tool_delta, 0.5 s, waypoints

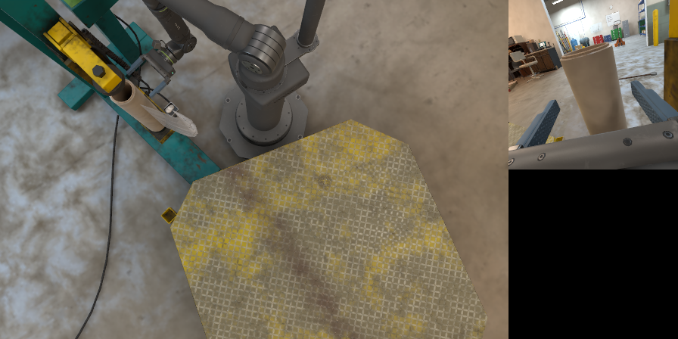R -432 1489 471, -70 0 -72, -72 0 70, 110. Camera 2232, -1 99 10, 100 1 0

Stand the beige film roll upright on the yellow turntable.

R500500579500500500500
